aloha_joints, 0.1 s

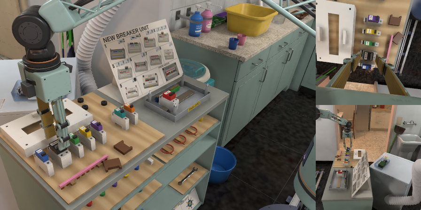R joints -46 57 62 0 61 136, 726 723 944, 0 0 -100, -100 0 0, 62. Torso joints 126. Base. Camera 85 1038 1511, 52 -65 -55, -75 -65 6
[-0.805, 0.998, 1.074, -0.001, 1.073, 2.375, 0.35, 0.126, 0.000, 0.000, 0.000]

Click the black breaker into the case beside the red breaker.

[-0.804, 1.007, 1.081, -0.001, 1.054, 2.374, 0.35, 0.125, 0.000, 0.000, 0.000]
